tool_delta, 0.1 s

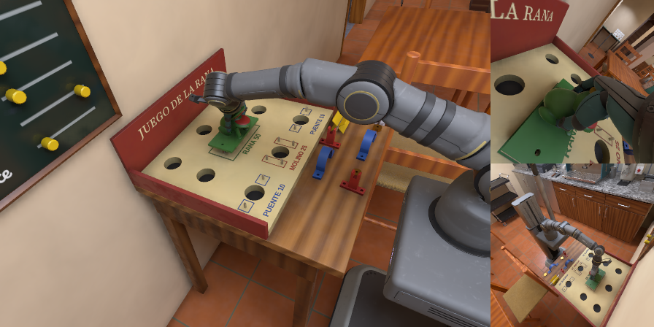R -75 536 711, -14 99 9, 47 -1 88, 44, tips 12 10 105, 17 68 105, 3 64 106. Base. Camera 623, -5 70 71, 100 8 0

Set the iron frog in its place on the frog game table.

R499500503500500500485t503533492i500480496m501487496 B500500500
